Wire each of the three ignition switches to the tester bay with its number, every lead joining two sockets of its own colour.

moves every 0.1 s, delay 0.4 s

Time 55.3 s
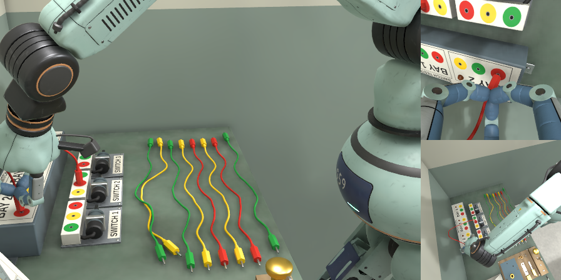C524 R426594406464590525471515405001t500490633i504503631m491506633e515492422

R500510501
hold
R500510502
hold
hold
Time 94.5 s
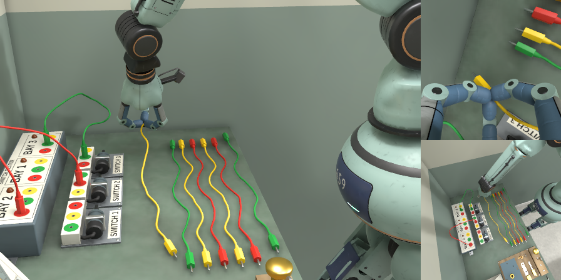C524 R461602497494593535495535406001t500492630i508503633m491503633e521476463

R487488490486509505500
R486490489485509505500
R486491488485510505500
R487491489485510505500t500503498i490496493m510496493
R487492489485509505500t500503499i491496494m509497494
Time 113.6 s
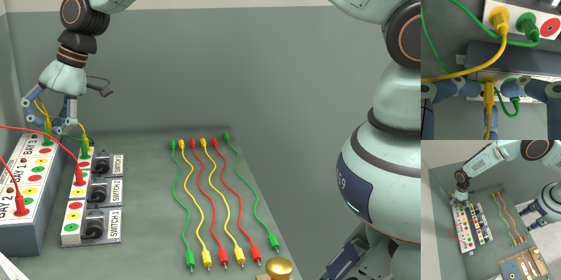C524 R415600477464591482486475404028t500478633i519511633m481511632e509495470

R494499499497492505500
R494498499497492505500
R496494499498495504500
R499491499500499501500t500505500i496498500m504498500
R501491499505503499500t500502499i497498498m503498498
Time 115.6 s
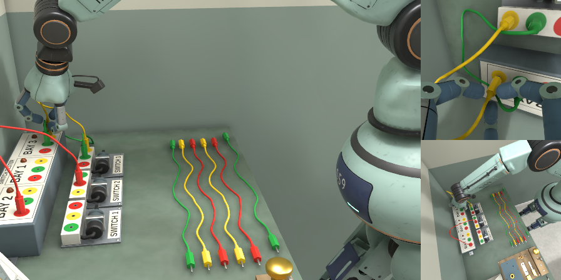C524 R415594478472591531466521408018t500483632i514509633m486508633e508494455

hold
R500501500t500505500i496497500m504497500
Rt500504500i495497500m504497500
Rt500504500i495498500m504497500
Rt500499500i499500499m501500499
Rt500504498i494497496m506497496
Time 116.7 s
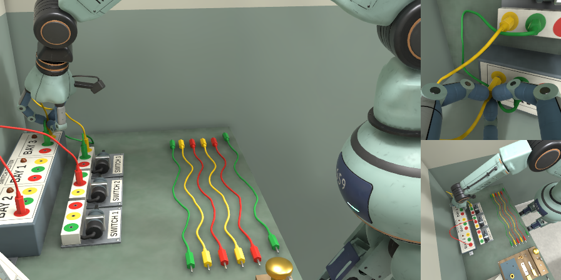C524 R415594478472591531466521408006t500489633i509505633m490505633e508494455

R500505501m515492488
R500509501
R500512502
R499514502
R499513501
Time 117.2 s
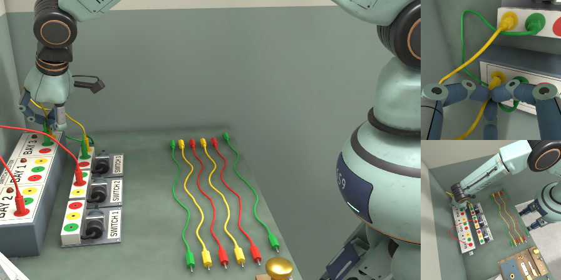C524 R415594478472591531466521408002t500490633i506503630m491506633e508494455

R499510500
R500510501
R501510502
hold
hold
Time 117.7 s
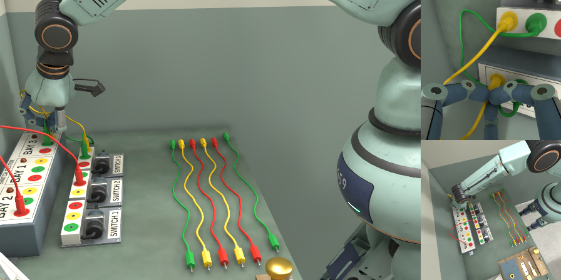C524 R415596477472591531466521408002t500490632i506503629m491505632e507495455

R500505502i490495494
R500500502t500506496i494497497m509495493
R500498502t500499499i502502501m501499498
R500496501t500494500i508505503m495502500
R502490499t500493500i509505503m494503500
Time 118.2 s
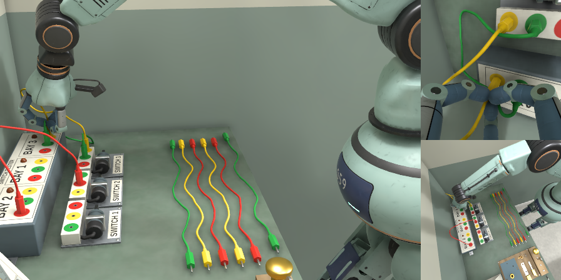C524 R415596478471591531466521408002t500490632i506503629m491505632e507495455

R505483495i507504502m494503500
R509473489t500498501m497501501
R512465485
R514467487
R516472489m501500500
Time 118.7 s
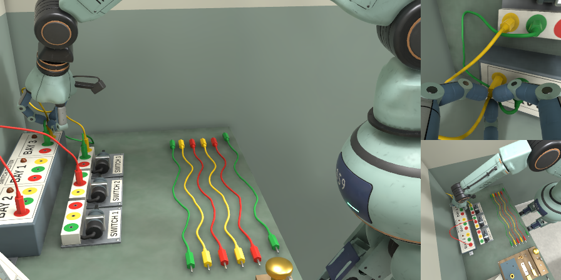C524 R416593478472591531466521408014t500484632i513507632m487508632e509492455

R520470488
R524464485
R527461486501501499500
R528465491501502497500t500496500i503502500m496502500
R530472501501504494500
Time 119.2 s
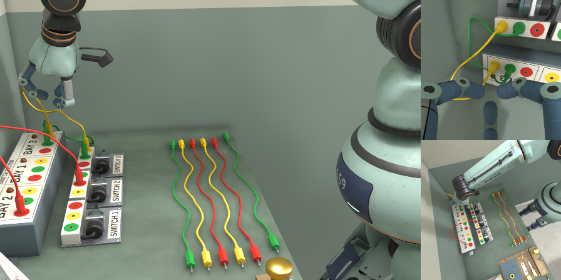C524 R425574470472591531466521408018t500483633i515508633m486508633e520477451

R533482511502506491500i503502500
R533498519503508488500
R532513523504509487500
R529526524504509488500
R527534522503508489500
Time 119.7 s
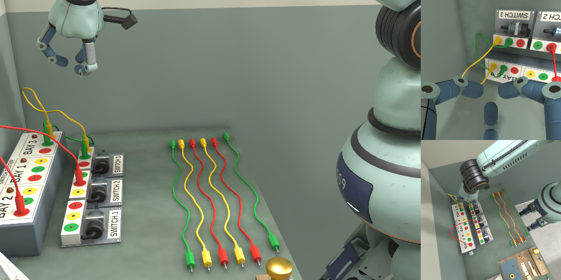C524 R440558468478591534463524410024t500480633i517510633m483510633e533464450

R527538521503507489500
R526538520503507489500
R525539520503507490500
R523540518503507491500
R519539515502506492500
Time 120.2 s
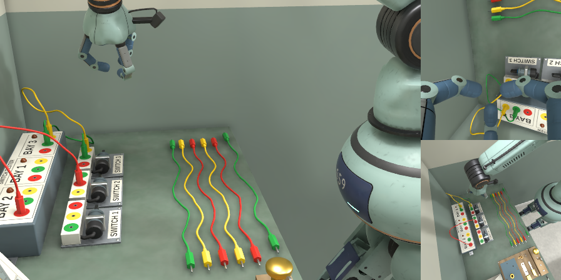C524 R458571481506591542457540419026t500479633i518511633m482510633e528468453

R515537512502504494500
R512532509502503496500
R509523506501502497500
R505512504
hold
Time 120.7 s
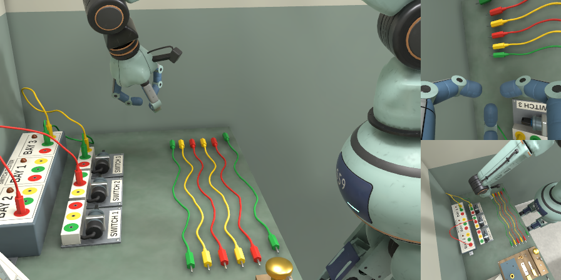C524 R469590490524586544455550426026t500479633i518511633m482510633e518479457

R500500500
hold
R500501501500501500500t500497500i503501500m497502500
R504509507500504500500
R509518514500506500500i502501500
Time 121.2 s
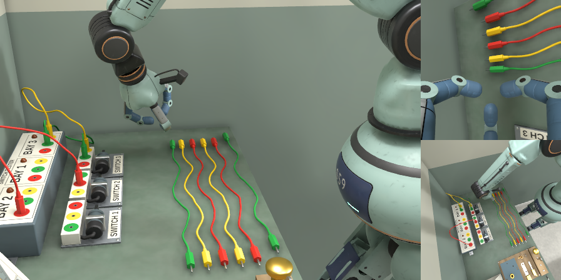C524 R473599493528585545455553428026t500479633i518511633m482510633e515483458

R512524519500508500500
R513526521500509500500
R510524516500506500500
R506519509500503500500
R503514504
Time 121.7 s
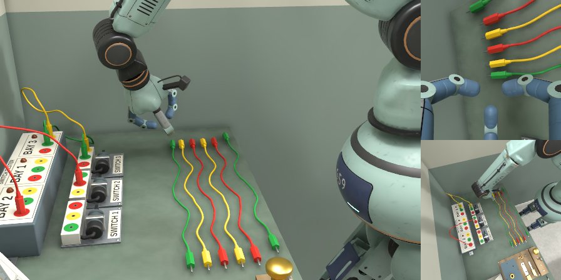C524 R476606498532585543449553432032t500476633i521512633m479512633e512487462

R501510501500499500500
R499505499500496500500
R497503499500492500500
R495501498500487500500
R494500497500484500500t500506500i496498501m505497500
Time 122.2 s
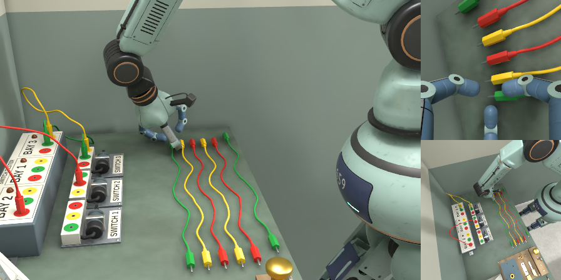C524 R479615503534585541446553435032t500476633i521511632m479512633e509493466

R494500496500483500500i496498501
R494500497500482500500i495498500
R495500497500482500500t500502499i497499498m503498498
R495500496500483501500t500504497i494497496m506497496
R495500495500482501500t500499500i499500500m501500500
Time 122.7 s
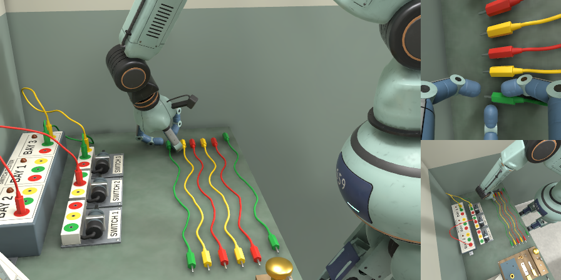C524 R476616502524585548463553424024t500481633i518510633m482510633e510492463

R496501496500482500500t500499501
R498501497500483500500i502502502m498501502
R499500497500483500500i501501501
R500500497500485500500
R501501496500488500500t500498500i502501500m498501500
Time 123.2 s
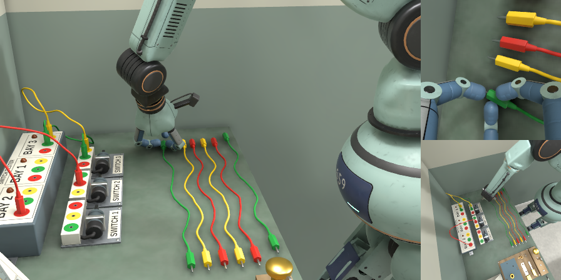C524 R473616500505585553493553416018t500483632i515508632m485509632e512488460

R501501493500493500500
R502500490
R502500492
hold
hold
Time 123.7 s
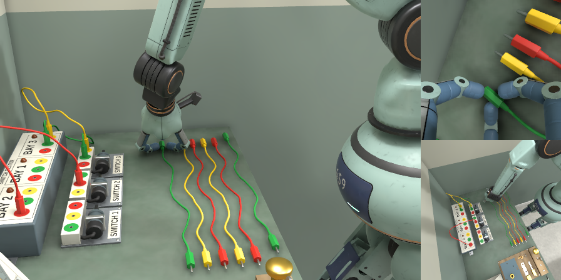C524 R473616498493585553511553416022t500481633i516510632m484509632e514485459

hold
R499502500t500506500i496498500m504498500
R499503499
Rt500505500i496498500m504498500
R500503500t500499500i496498500m504498500
R500504500i496497500m504498500
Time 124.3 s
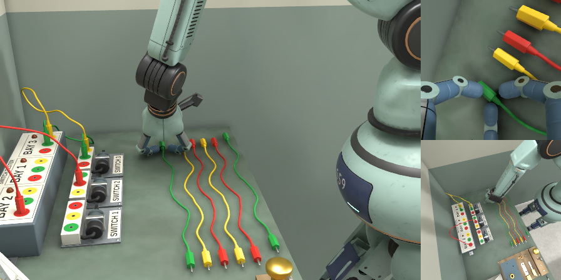C524 R473617495493585553511553416018t500483633i515509632m485508632e514485457

Ri496497500m502499500
Ri496498500m500501500
Ri499500499m501500499
R501500501t500502499i496498496m505498497
R500495501m506498497
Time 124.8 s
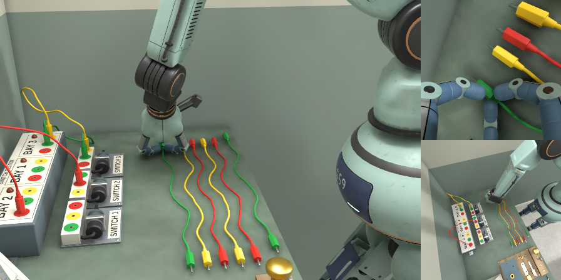C524 R473617495493585553511553416011t500483631i510506633m488506633e513485457

R500486501t500503499i496498498
R500480500i496498498m504498498
R500486500t500502499i495498497m505498497
Rt500503499i494497496m506497496
Rt500503499i493497496m507497496
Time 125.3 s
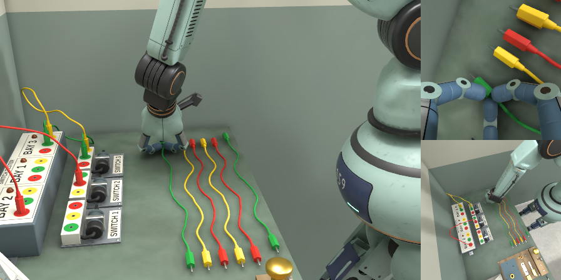C524 R473614495493585553511553416007t500485631i509504631m491505631e515483457

R500500500t500503499i492497495m508497495
Rt500503499i491496494m509496494
R497497501498500500500t500504499i490496493m510496493
R488490502495501500500
R478482505491502500500i489497493m511496493
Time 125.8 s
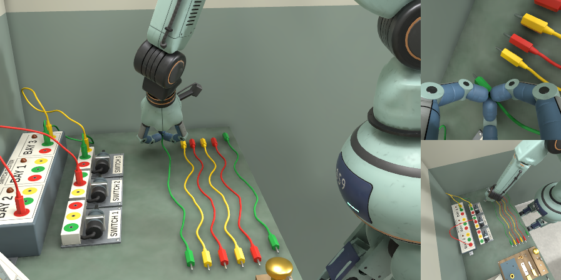C524 R473610495493585553511553416005t500488629i509503632m491504632e517480457

R469475506486502499500t500502500i489496493
R463470508483503499500
R459467508482503500500t500503499i488496492
R459468507481503500500
R459468506481502499500m512496492
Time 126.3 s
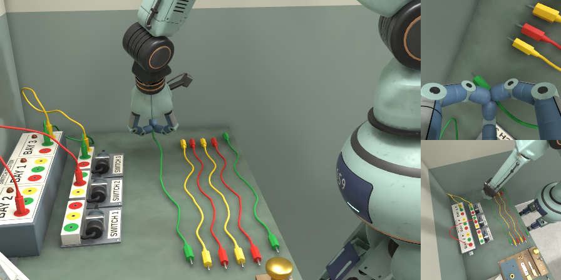C524 R464603496495591541509542410002t500491629i508502632m491502632e519478461

R462471503481502500500
R468476495481503500500t500503499
R479483484481503500500
R491493470482503500500
R500501459482503500500
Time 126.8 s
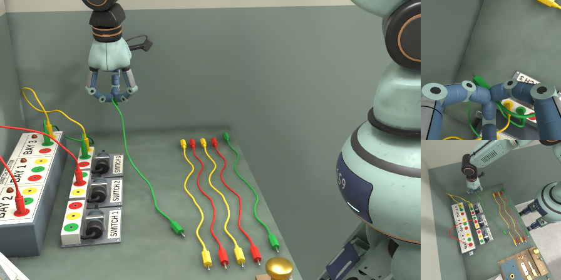C524 R442586498499600508505508400001t500491629i508502633m491502632e517483471

R505506451482503500500
R505508450482503499500
R504510449481503499500
R503512451482503499500
R502516457484503499500
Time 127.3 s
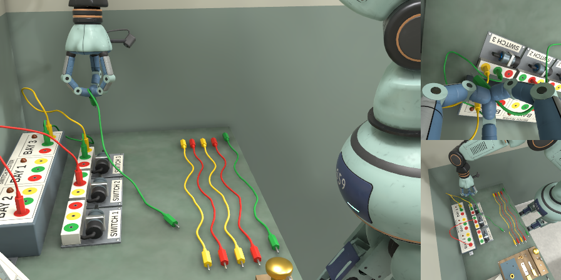C524 R438582480499597474499474403001t500491630i508502633m492502633e514487472

R501520465487502500500
R501525477491502500500
R501526489495501500500
R501522496
R501515499
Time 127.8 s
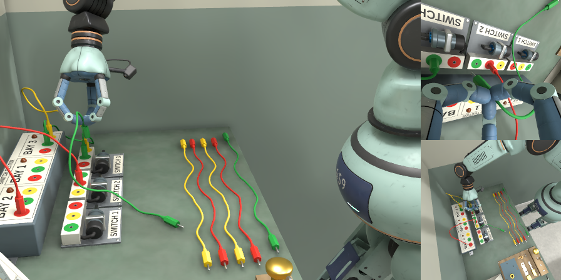C524 R440589454499584446494446416001t500491630i508502633m492502633e511491469

hold
hold
R500500501
hold
hold
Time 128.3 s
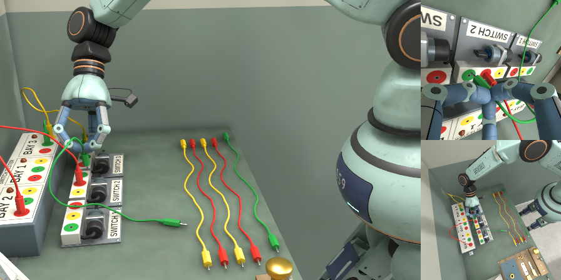C524 R440599451499582442493442419001t500491630i508502633m492502633e508496470

R497502498500500501500
R493504497500500502500
R492505497
R494504497
R496504496
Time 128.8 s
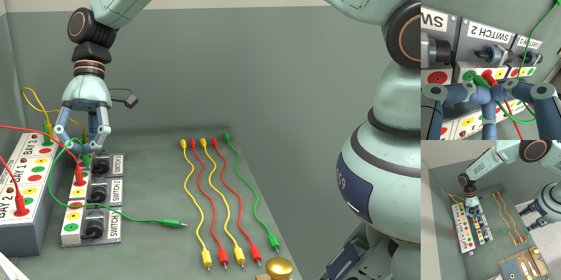C524 R439599451498582442494442418001t500491630i508502633m492502633e508496470

R497504497501500501500
R499503500502500501500
R500502502504500500500
R501502504507500499500
R501501506510500499500
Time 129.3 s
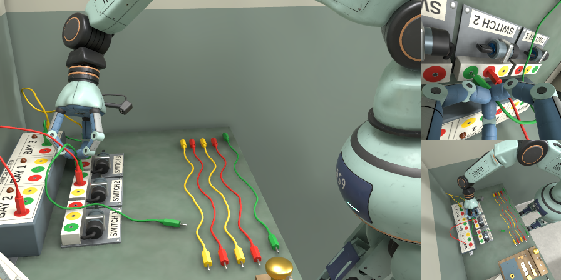C524 R436601450497582443495443418001t500491629i508502633m491502633e506499469

R501502505510500499500i488495492
R501503503508500499500t500503498
Ri487495491
hold
R500501502
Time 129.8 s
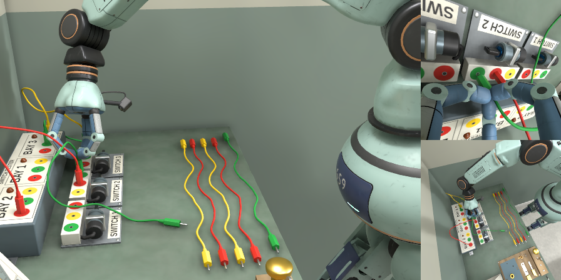C524 R437602452498589454494454411001t500491630i508502633m491502633e507496466

hold
hold
R500505500t500505497i486495490m514495490
R500509500i485494489
R501511499m515494489
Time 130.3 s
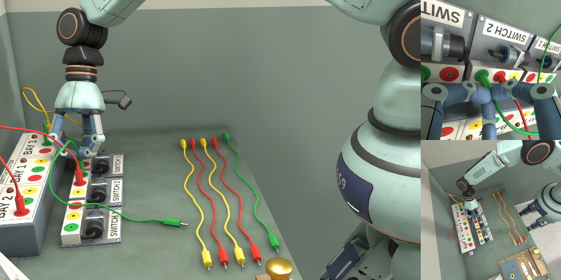C524 R437602452498590457494457410001t500491630i508502633m491502633e508496466

R500511499t500505497
R501510499
R501510500
R500510500
R499509500
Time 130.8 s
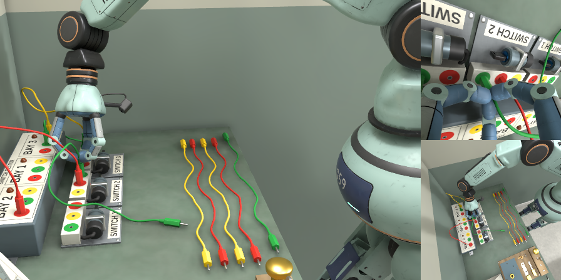C524 R437604452498590457494457410001t500492630i509503633m491502633e507497466

hold
R499509499
hold
hold
R499505499t500503499i486494491m513494491
R499500499t500498501i494498495m506498495
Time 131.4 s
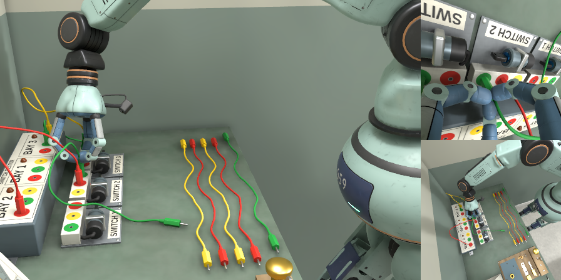C524 R437604453498590457494457410001t500492629i509503633m491503633e507497466

R499499499t500493503i502503499m498504499
R499497500t500492503i506506500m495506500
R499490504i506507501m494507501
R500483508m495504501
R501473514i502501500m498501500
R502466518
R505466517i499499500
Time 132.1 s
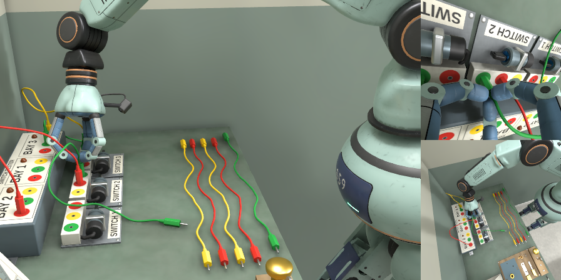C524 R437603453498590457494457410011t500485632i512506632m489507632e508496466

R507469516
R509465518
R511458521
R512454522
R513454521501499499500
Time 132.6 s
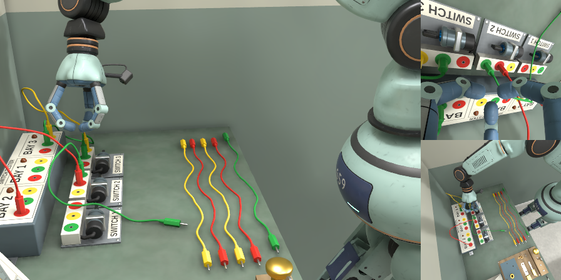C524 R438587461498590457494457410017t500484633i515508633m485509632e513487469

R514460511501498497500
R515468497502496495500
R517481478503493492500
R519493463503491490500
R519508458504490489500
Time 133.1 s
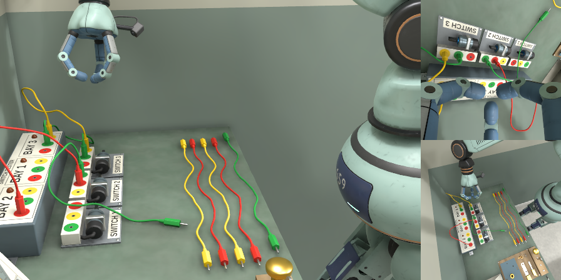C524 R444564472499591458494458409017t500484633i514508633m485509632e523476471

R518519459504490490500
R517529460504491490500
R516534462503492490500
R516536463503492491500
R516537463503491491500
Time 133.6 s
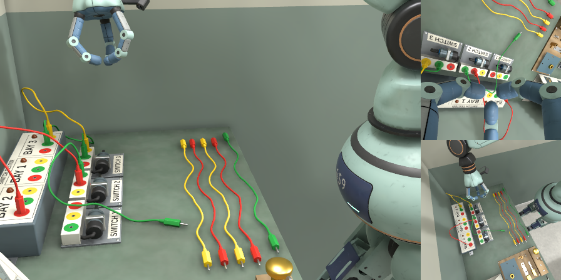C524 R455560457519592466502465406017t500484633i514508633m485509632e523474461

R516537464503492492500
R514536469503493493500
R512538473503494493500
R510538477502495494500
R508531482501496496500
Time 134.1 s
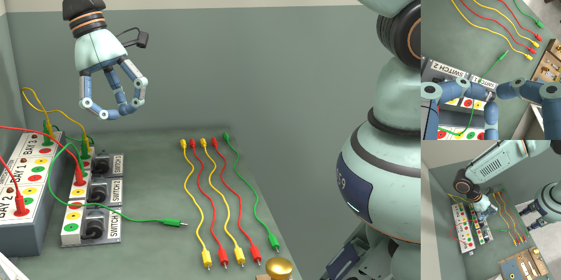C524 R465579436539589477512470405017t500484633i514508633m485509632e516482450

R506524487501497497500
R503512494
R501504498
hold
hold
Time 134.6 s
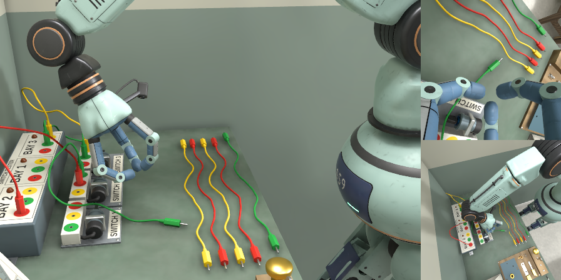C524 R472598423551585486518473405017t500484633i514508633m485509632e509494442

R508510498
R516520496500499500500
R520527494
R520529494
R515525496500499500500
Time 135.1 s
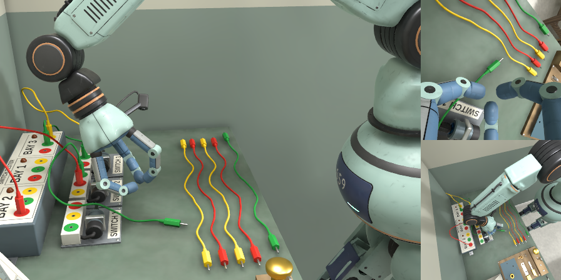C524 R473601423552585486518473405017t500484633i514508633m485509632e508494441

R508517498
R503512499
R501508500
R500504500
hold
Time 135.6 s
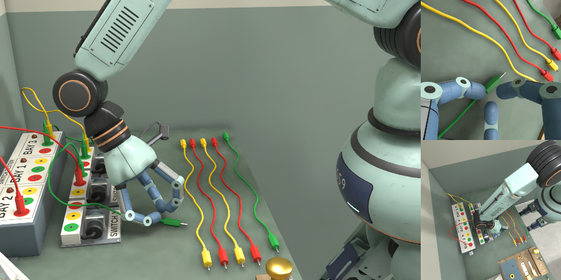C524 R482615420552584487520473406017t500484633i514508633m485509632e507497439

hold
R500501500t500505500i495497500m504497500
hold
R500502500t500505500i498499500m504497500
R500503500t500499500i500500499m502499500
Rt500502498i496497497m504498497
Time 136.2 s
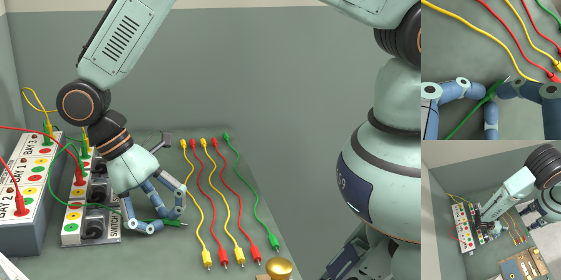C524 R482616420552585487520473406016t500484633i514508633m486509632e506499439

Rt500503497i494496497m504497496
R501499500i494497498
R500495500i496498499
R500486500i498499500m505497496
R500480500t500503499i497498499
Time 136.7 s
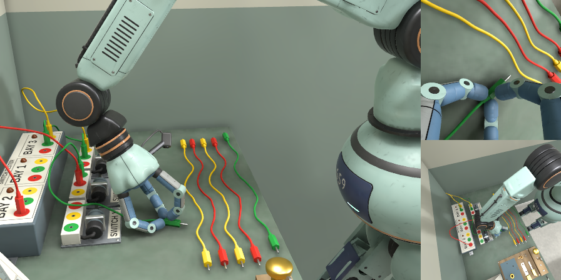C524 R482617420552585487520473406010t500487632i512507631m489507633e506499439

R500485500t500504499i496498498m504497498
R500495500t500503499i498499499m503498499
Rt500504498i497499499m505497497
Ri497498499m506496497
Ri498499499m505496497
